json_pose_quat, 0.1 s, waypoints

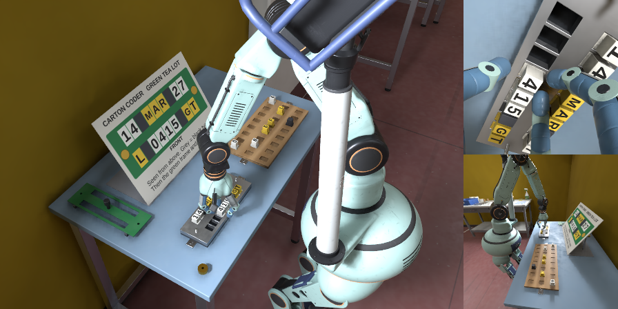R 237 257 41, -1 -2 -100, 98 18 -1, 31, tips 0 -40 147, 13 8 147, -13 7 147. Base. Camera -329 809 1049, 48 -52 -71, -74 -68 0
{"arm": {"position": [0.237, 0.257, 0.041], "rotation": [0.004, 0.639, 0.769, -0.010], "gripper": 0.031, "thumb": [0.000, -0.040, 0.147], "index": [0.013, 0.008, 0.147], "middle": [-0.013, 0.007, 0.147]}, "base": [0.000, 0.000, 0.000]}

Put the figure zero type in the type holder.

{"arm": {"position": [0.238, 0.255, 0.059], "rotation": [0.004, 0.636, 0.771, -0.006], "index": [0.014, 0.008, 0.146]}, "base": [-0.001, 0.000, 0.000]}
